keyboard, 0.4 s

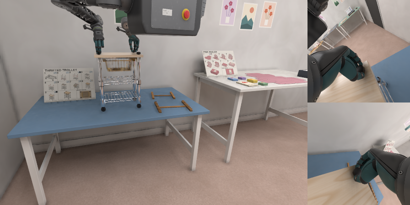R -164 87 1491, 0 100 0, 52 0 85, 22, tips 13 27 124, 24 64 126, 6 63 125, -10 43 56. L -376 85 1233, 3 100 1, -36 0 93, 22, tips 16 -26 124, 24 -63 126, 7 -64 125, -10 -43 55. Base. Camera 529, 1 34 94, 100 -2 0

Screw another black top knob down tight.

R> f1 e44 x15 L> a1 r1 e18 x15
